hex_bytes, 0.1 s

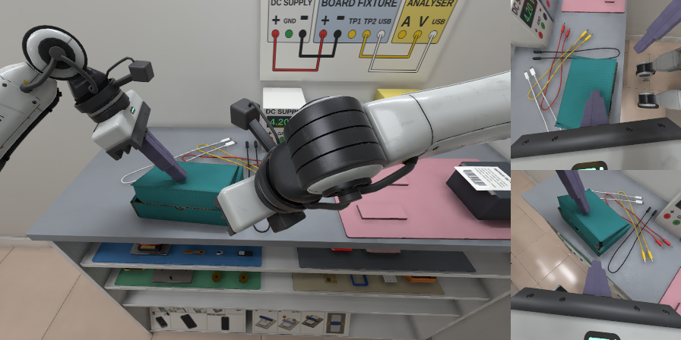R -25 325 249, -32 86 41, 83 4 56, 0. L -159 321 352, 40 91 9, 21 0 -98, 0. Base. Camera 1278, 0 66 75, 100 0 0

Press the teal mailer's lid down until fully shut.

83881C7D582E89F781FFF7EE80C825800800800FFF800800800
